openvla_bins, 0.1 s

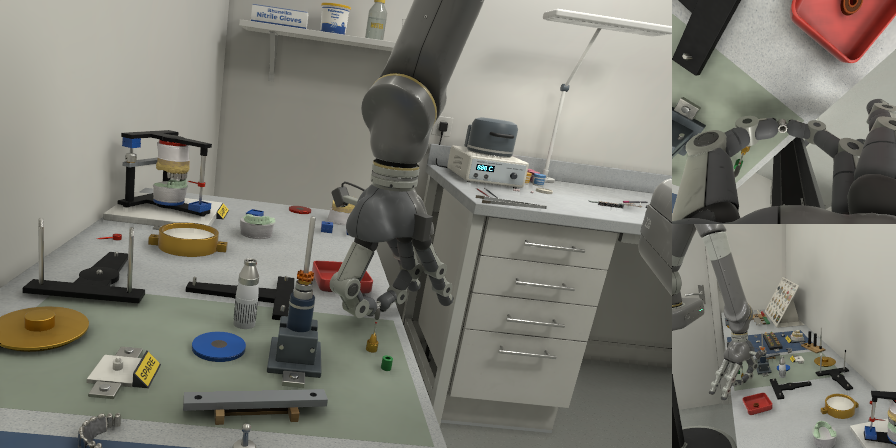R 56 117 748, -10 95 30, 75 -13 65, 9, tips 0 -19 158, 30 111 167, 0 13 160, -30 114 166. Camera 1181, 13 -96 -26

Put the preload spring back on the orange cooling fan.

128 115 122 129 126 127 0 128 128 128 128 128 128 128 128 128 128 128 128
